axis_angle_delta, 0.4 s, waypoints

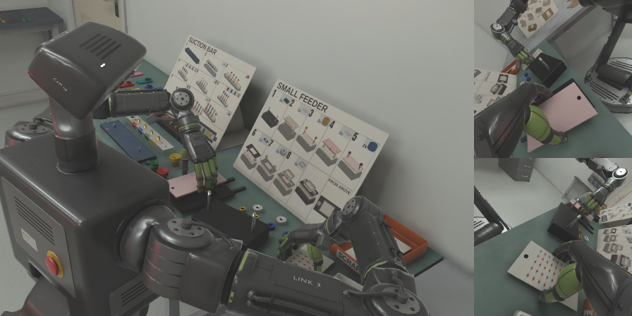R 402 -219 815, -7 2 -100, 1 100 1, 78, tips 15 0 125, 21 93 126, 4 93 125, -13 93 122, -27 90 109. L 451 179 844, -5 0 -100, 24 97 -1, 80, tips 15 0 125, 21 -95 126, 4 -95 126, -12 -95 122, -27 -91 108. Base. Camera -315 -624 1563, 66 56 -50, 67 -74 5

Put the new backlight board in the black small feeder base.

right position: 0.0 0.0 3.1; rotation: -0.87 0.28 -0.40 0.2; gripper: 6.3; thumb: 0.1 3.3 -0.1; index: 0.0 -1.8 0.0; middle: 0.0 -1.0 0.0; ring: 0.0 -0.5 0.0; little: 0.0 0.0 0.0
left position: 0.0 0.0 0.1; gripper: 6.5; thumb: 0.0 -1.3 0.1; index: 0.0 0.7 0.1; middle: 0.0 0.4 0.0; ring: 0.0 0.2 0.0; little: 0.0 0.0 0.0
base: 0.0 0.0 0.0
